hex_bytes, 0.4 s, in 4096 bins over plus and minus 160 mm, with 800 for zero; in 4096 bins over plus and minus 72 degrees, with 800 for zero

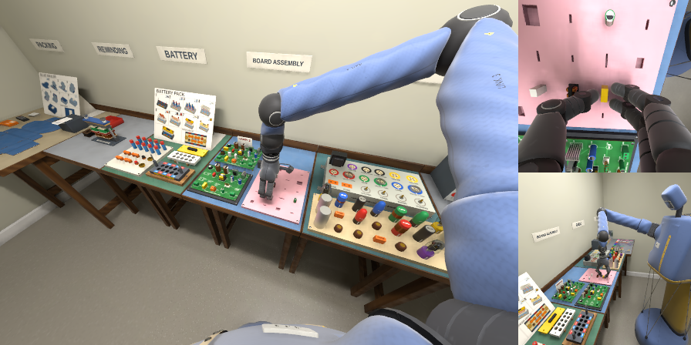R 41 563 485, 0 100 0, -33 0 -94, 18, tips 0 -21 176, 15 20 178, -15 19 178. Base. Head -7 43. Camera 1423, 0 68 73, 100 0 0

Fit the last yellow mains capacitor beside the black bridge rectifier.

7FE7FD819800800800ED78008388008007BE7FE8007C0800800800800800800
